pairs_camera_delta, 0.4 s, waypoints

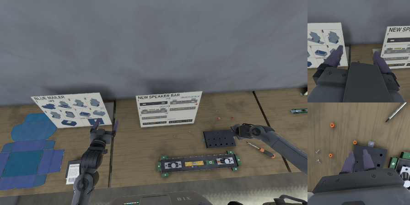R 607 221 841, 29 24 93, 39 86 -35, 28. L -266 113 638, 0 -65 76, 99 13 11, 94. Base. Head -4 68. Camera 945, 0 -38 -93

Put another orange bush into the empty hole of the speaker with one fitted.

R: position x=+75 y=-111 z=+59 rotation rx=+5.2 ry=+5.2 rz=-14.3 | L: position x=+0 y=+0 z=+0 | base forward=+0 left=+0 turn_left=+0.0
